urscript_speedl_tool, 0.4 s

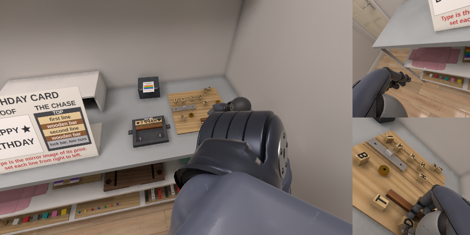R 194 619 529, 0 100 0, -23 0 97, 3, tips 15 33 124, 16 59 125, 6 44 69, -10 40 61, -21 40 55. L -600 554 1, 0 100 0, 87 0 -49, 96, tips 15 12 123, 21 -106 124, 4 -106 125, -13 -107 122, -28 -104 102. Base. Head -60 48. Camera 653, 0 75 67, 100 0 0

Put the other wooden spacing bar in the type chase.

speedl(in_tool([0.005, 0.000, -0.034, 0.00, 0.00, -0.01]), a=5) # right
rq_move(255) # right
set_thumb([0.000, 0.000, 0.000]) # right
set_index([0.001, -0.003, -0.002]) # right
set_middle([0.000, 0.001, -0.010]) # right
set_ring([0.000, 0.003, -0.006]) # right
set_little([-0.002, 0.000, -0.005]) # right
speedl(in_tool([0.000, 0.000, 0.000, 0.00, 0.00, 0.00]), a=5) # left
rq_move(0) # left
set_thumb([0.000, 0.000, 0.000]) # left
set_index([0.000, 0.000, 0.000]) # left
set_middle([0.000, 0.000, 0.000]) # left
set_ring([0.000, 0.000, 0.000]) # left
set_little([0.000, 0.000, 0.000]) # left
set_base([0.000, 0.000, 0.000])
set_head([0.00, 0.00])
